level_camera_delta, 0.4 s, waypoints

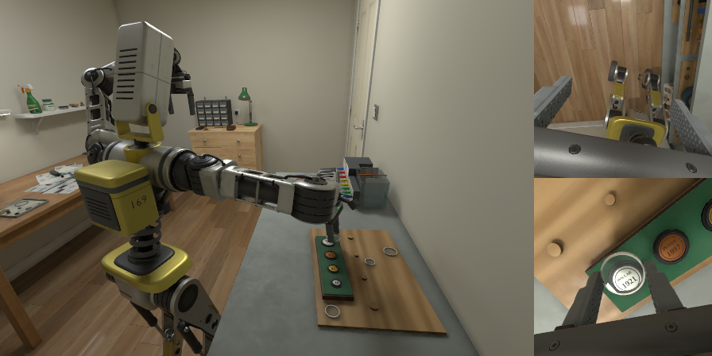R 208 522 724, 12 99 -6, -51 1 -86, 47. L -365 138 1086, 0 100 0, 88 0 -47, 110. Base. Camera 591, -2 39 92, 100 4 0

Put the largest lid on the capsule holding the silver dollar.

R485519509500500500490 L500500500 B500500500
